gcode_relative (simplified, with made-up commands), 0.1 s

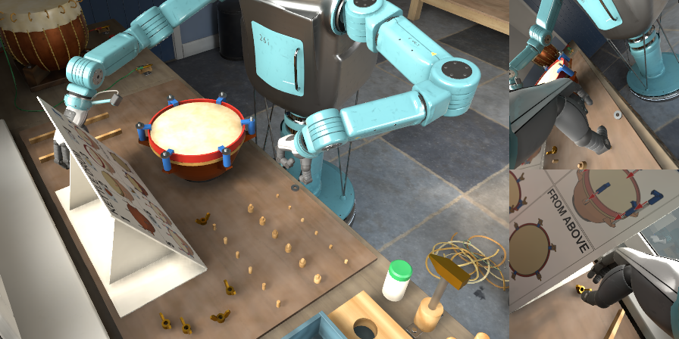R 753 -130 54, 0 0 -100, 97 26 0, 26, tips 15 26 124, 23 68 125, 6 67 125. L 432 306 80, 0 0 -100, 16 99 0, 32, tips 16 -13 111, 16 -78 111, 6 -44 74. Base. Camera 1046 800 790, -52 -53 -67, -71 71 -1

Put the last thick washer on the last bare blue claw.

T1 G91 G1 X0.0 Y0.0 Z0.0 A0.0 B0.0 C0.0 S26.6
T2 G91 G1 X-5.6 Y-1.7 Z-11.2 A0.1 B0.1 C-0.4 S21.7
T2 M100 (thumb) 0.2 0.2 0.9
T2 M100 (index) 0.0 -1.9 1.3
